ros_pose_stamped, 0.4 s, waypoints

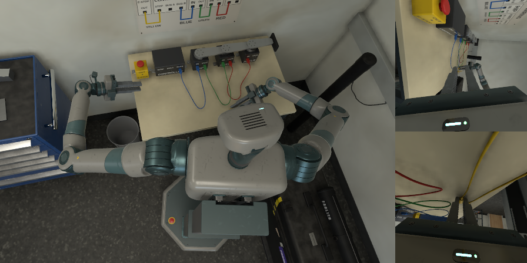R 507 -118 17, -25 68 -69, -94 -34 0, 13. L 521 397 176, 31 -89 -32, 31 -22 93, 24. Base. Camera -160 185 1395, 35 -7 -93, 2 -100 8
right_pose: {position: {x: 0.5068, y: -0.1182, z: 0.0172}, orientation: {x: -0.752, y: 0.529, z: 0.323, w: 0.226}}
right_gripper: {position: 0.0127}
left_pose: {position: {x: 0.5214, y: 0.3967, z: 0.1763}, orientation: {x: 0.780, y: 0.223, z: 0.035, w: 0.583}}
left_gripper: {position: 0.0238}
base: {forward: 0.0000, left: 0.0000, turn_left: 0.000}

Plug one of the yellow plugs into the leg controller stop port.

right_pose: {position: {x: 0.5091, y: -0.1117, z: 0.0561}, orientation: {x: -0.744, y: 0.539, z: 0.320, w: 0.230}}
right_gripper: {position: 0.0000}
left_pose: {position: {x: 0.5214, y: 0.3966, z: 0.1761}, orientation: {x: 0.780, y: 0.223, z: 0.035, w: 0.583}}
